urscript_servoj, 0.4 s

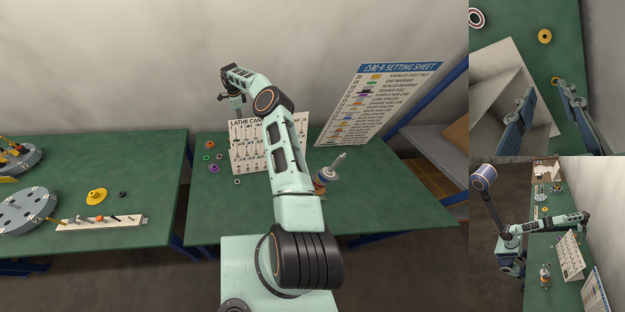R joints 4 71 43 40 127 -83 -67, 710 52 166, 0 -21 -98, 100 1 0, 39. Torso joints 377. Base. Camera -4 131 747, 62 -4 -78, -6 -100 0
servoj([0.0755, 1.2430, 0.7550, 0.7011, 2.2237, -1.4525, -1.1614])
rq_move(183)
set_torso([0.377])
set_base([0.000, 0.000, 0.0000])

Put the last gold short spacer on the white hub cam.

servoj([0.1098, 1.2919, 0.7542, 0.6008, 2.2055, -1.4556, -1.2840])
set_base([0.000, 0.000, 0.0001])
